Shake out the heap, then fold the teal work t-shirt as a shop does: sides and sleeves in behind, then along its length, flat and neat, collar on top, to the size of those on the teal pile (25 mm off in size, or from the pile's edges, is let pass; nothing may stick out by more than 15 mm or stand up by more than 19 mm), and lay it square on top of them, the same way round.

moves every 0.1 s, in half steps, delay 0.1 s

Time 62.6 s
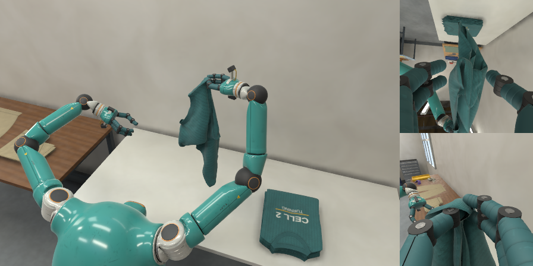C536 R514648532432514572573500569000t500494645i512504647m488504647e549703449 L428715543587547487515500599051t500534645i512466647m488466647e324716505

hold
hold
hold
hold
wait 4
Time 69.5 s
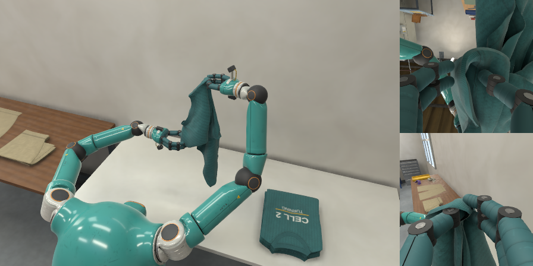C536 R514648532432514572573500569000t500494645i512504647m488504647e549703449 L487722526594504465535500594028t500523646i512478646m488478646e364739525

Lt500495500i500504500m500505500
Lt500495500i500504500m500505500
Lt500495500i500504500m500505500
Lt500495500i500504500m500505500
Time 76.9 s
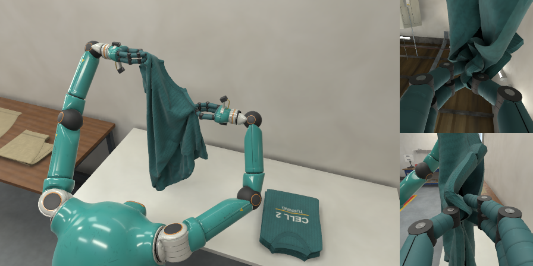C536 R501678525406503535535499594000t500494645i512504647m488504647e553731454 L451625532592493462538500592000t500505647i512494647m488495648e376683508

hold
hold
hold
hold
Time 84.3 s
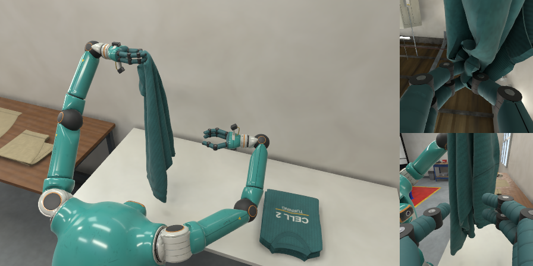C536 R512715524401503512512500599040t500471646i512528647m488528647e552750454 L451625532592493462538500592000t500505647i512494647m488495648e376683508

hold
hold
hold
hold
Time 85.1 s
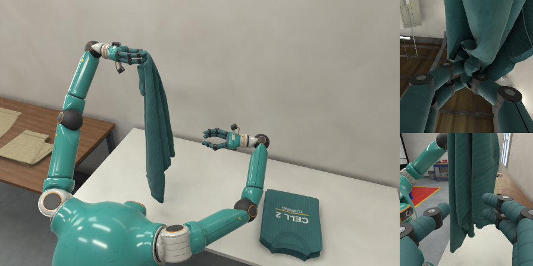C536 R512715524401503512512500599040t500471646i512528647m488528647e552750454 L451625532592493462538500592000t500505647i512494647m488495648e376683508

hold
hold
hold
hold
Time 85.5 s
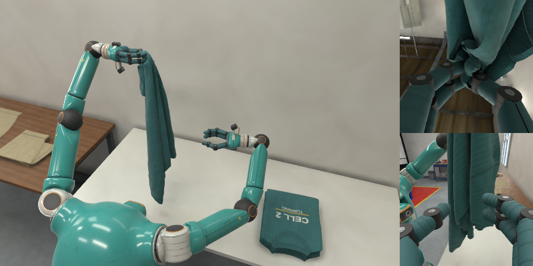C536 R512715524401503512512500599040t500471646i512528647m488528647e552750454 L451625532592493462538500592000t500505647i512494647m488495648e376683508

hold
hold
hold
hold
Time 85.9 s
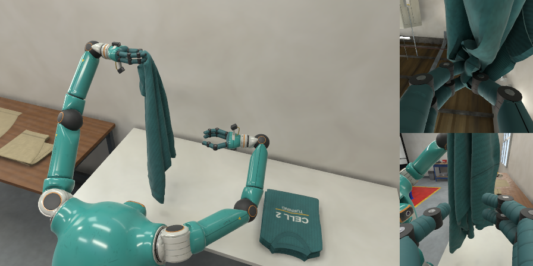C536 R512715524401503512512500599040t500471646i512528647m488528647e552750454 L451625532592493462538500592000t500505647i512494647m488495648e376683508

hold
R503500501500498500500 L501500496499504498500
R504498505500496500500 L504500492499508496500
R505498509501492502500 L507502489497512497500
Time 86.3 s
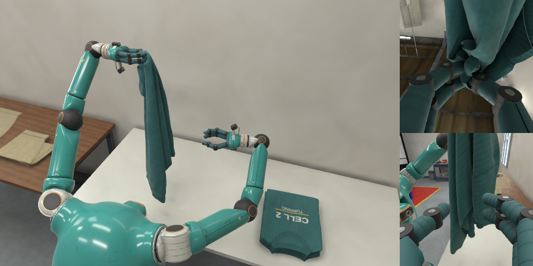C536 R513715524401503511511500599040t500471646i512528647m488528647e551750455 L451625532592493461539500592000t500505647i512494647m488495648e377683508

R506498511501492502500 L508502485497514497500
R506496511499492503500 L511504482496516495500
R506494511499490503500 L509502482496516495500
R506496511501490502500 L509502482496516495500
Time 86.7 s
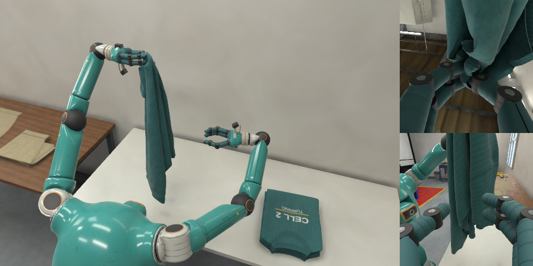C536 R514715526400501506506500600040t500471646i512528647m488528647e548746459 L453625529587489452548501588000t500505647i512494647m488495648e380685509

R506496511501490502500 L510502480496516495500
R508496512501492502500 L509504482496516495500
R504496513500492500500 L509502482496516495500
R501498508498490501500e483452518 L509504482496516495500
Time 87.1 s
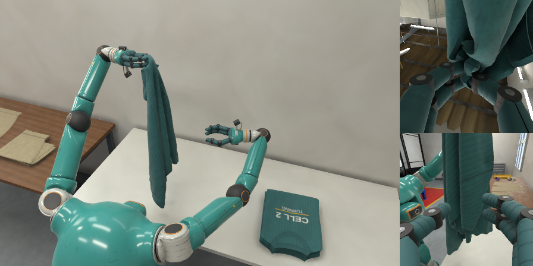C536 R515714528400500498498500600040t500471646i512528647m488528647e544740465 L454625524580485442558502581000t500505647i512494647m488495648e384686510

R502498506e492454507 L509504482496516493500
Re497466499 L509504482496516493500
R503498501501500502500e499476498 L509502482496516495500
Re499486498 L506500487
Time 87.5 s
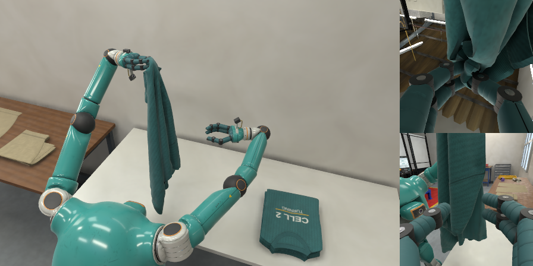C536 R516713529400500494494500600040t500471646i512528647m488528647e541731468 L456626521572479434568501574000t500505647i512494647m488495648e388689511

R503502501500500500500
hold
R498500501
hold
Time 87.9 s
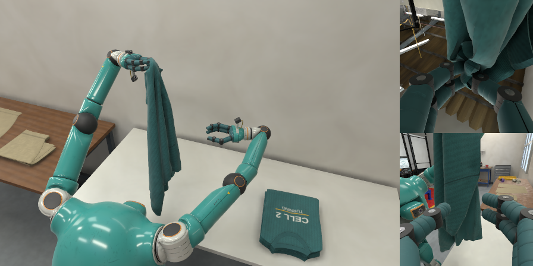C536 R516713530400499494494500600040t500471646i512528647m488528647e540728468 L457626519569478431571501571000t500505647i512494647m488495648e389689510

hold
hold
hold
hold
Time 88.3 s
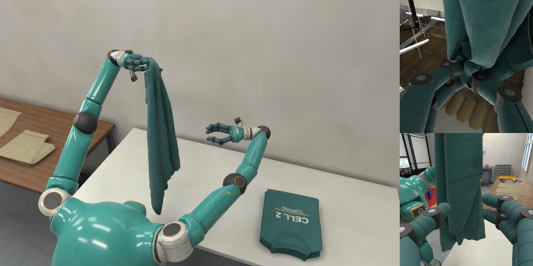C536 R516713529400499494494500600040t500471646i512528647m488528647e540728468 L457626519569478431571501571000t500505647i512494647m488495648e389689510

hold
hold
L500500500
hold
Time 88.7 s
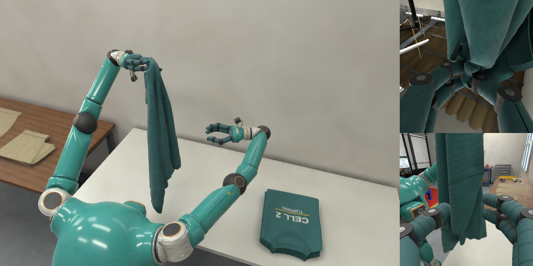C536 R516713529400499494494500600040t500471646i512528647m488528647e540728468 L457626519569478431571501571000t500505647i512494647m488495648e389689510

hold
hold
hold
hold
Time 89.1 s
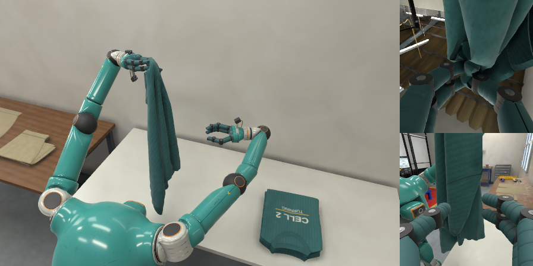C536 R516713529400499494494500600040t500471646i512528647m488528647e540728468 L457626519569478431571501571000t500505647i512494647m488495648e389689510

hold
hold
hold
hold
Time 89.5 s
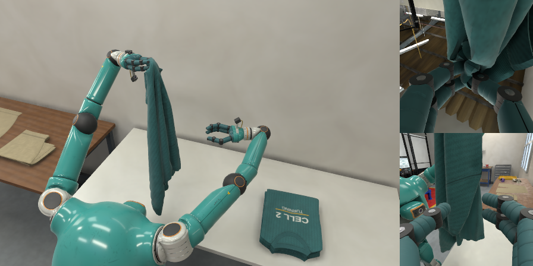C536 R516713529400499494494500600040t500471646i512528647m488528647e540728468 L457626519569478431571501571000t500505647i512494647m488495648e389689510

hold
hold
hold
hold
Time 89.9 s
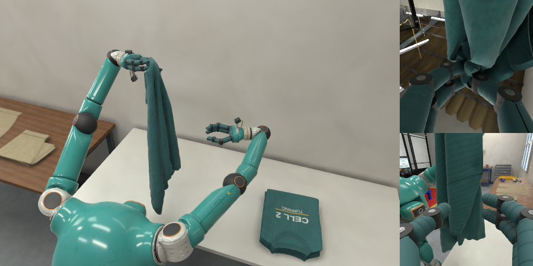C536 R516713529400499494494500600040t500471646i512528647m488528647e540728468 L457626519569478431571501571000t500505647i512494647m488495648e389689510

hold
hold
hold
hold
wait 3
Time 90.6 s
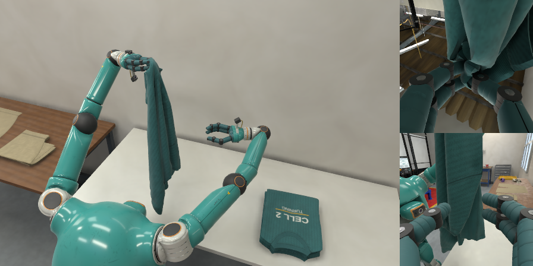C536 R516713529400499494494500600040t500471646i512528647m488528647e540728468 L457626519569478431571501571000t500505647i512494647m488495648e389689510

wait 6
L501500497499504498500
L500500494499506498500
L501500491499508498500
L499500490497512497500
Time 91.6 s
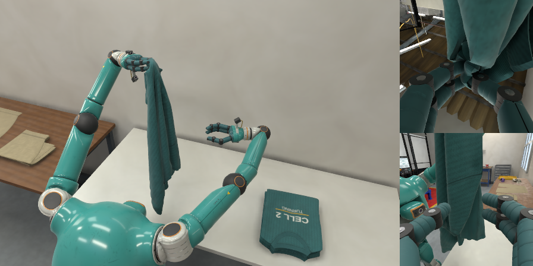C536 R516713529400499494494500600040t500471646i512528647m488528647e540728468 L457626519568477430572501569000t500505647i512494647m488495648e391689510

L500502487497514497500
L500502487497512497500
L500500487499512496500
L499502490499512496500
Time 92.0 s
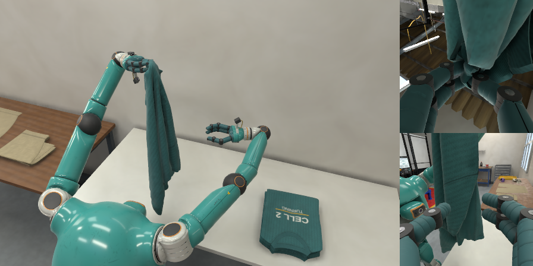C536 R516713529400499494494500600040t500471646i512528647m488528647e540728468 L457627516561475425578501563000t500505647i512494647m488495648e394689509

L501500489497510499500
L500500494497508499500
hold
hold
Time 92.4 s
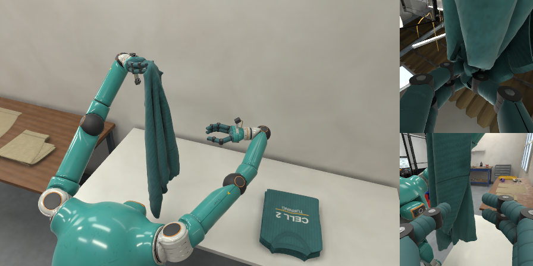C536 R516713529400499494494500600040t500471646i512528647m488528647e540728468 L457627514554473421582500557000t500505647i512494647m488495648e397688508

L500500500
hold
hold
hold
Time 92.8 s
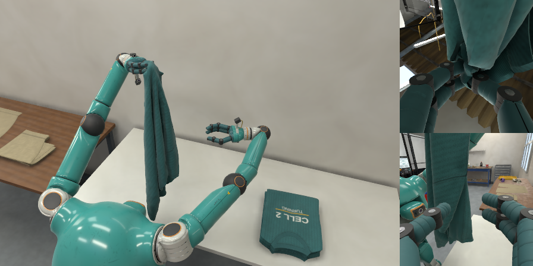C536 R516713529400499494494500600040t500471646i512528647m488528647e540728468 L457627514554472420583500556000t500505647i512494647m488495648e398688507

hold
hold
hold
hold
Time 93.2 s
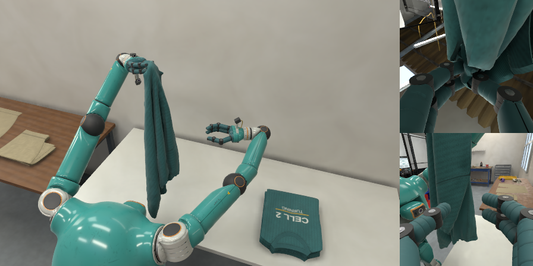C536 R516713529400499494494500600040t500471646i512528647m488528647e540728468 L457627514554472420583500556000t500505647i512494647m488495648e398688507

hold
hold
hold
hold
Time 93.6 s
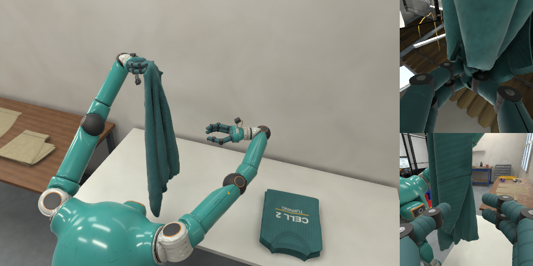C536 R516713529400499494494500600040t500471646i512528647m488528647e540728468 L457627514554472420583500556000t500505647i512494647m488495648e398688507

hold
hold
hold
hold
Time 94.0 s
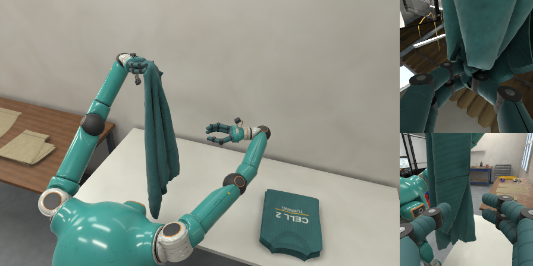C536 R516713529400499494494500600040t500471646i512528647m488528647e540728468 L457627514554472420583500556000t500505647i512494647m488495648e398688507

hold
hold
hold
hold
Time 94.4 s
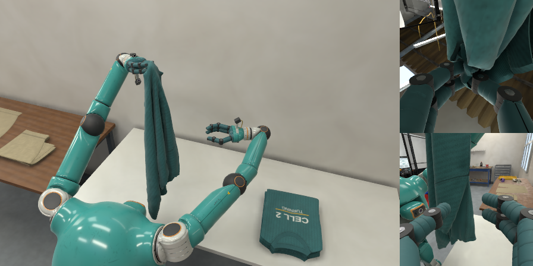C536 R516713529400499494494500600040t500471646i512528647m488528647e540728468 L457627514554472420583500556000t500505647i512494647m488495648e398688507

hold
hold
hold
hold
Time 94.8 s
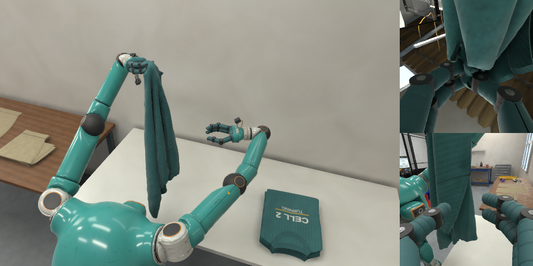C536 R516713529400499494494500600040t500471646i512528647m488528647e540728468 L457627514554472420583500556000t500505647i512494647m488495648e398688507

hold
hold
hold
hold
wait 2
